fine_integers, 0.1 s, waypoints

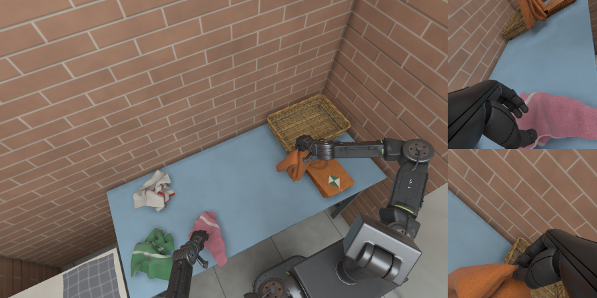R 560 -221 271, 17 0 -98, 98 0 17, 0, tips 11 34 104, 18 43 106, 2 42 108, -11 38 103, -23 40 92. L 390 356 143, 0 1 -100, -70 71 0, 26, tips 13 -20 104, 18 -58 105, 3 -59 105, -11 -59 102, -24 -60 92. Base. Camera 97 298 1328, 50 -16 -85, -42 -91 -7
55996,-22135,27149,21352,21292,1903,0,1084,3362,10408,1810,4285,10574,221,4201,10764,-1052,3776,10253,-2344,4020,9192,39010,35574,14314,-11927,29022,77,2592,1261,-2010,10409,1757,-5846,10506,314,-5877,10524,-1077,-5866,10245,-2362,-6033,9173,0,0,0

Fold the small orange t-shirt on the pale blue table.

60291,-15494,26712,21312,21361,1854,0,1868,7166,7950,1517,1932,9249,517,2637,9818,-1049,3839,10246,-2341,4016,9192,38996,35507,14345,-11982,28980,-11,2624,1270,-1990,10411,1755,-5848,10501,318,-5911,10493,-1075,-5870,10243,-2358,-6048,9174,-48,-12,0
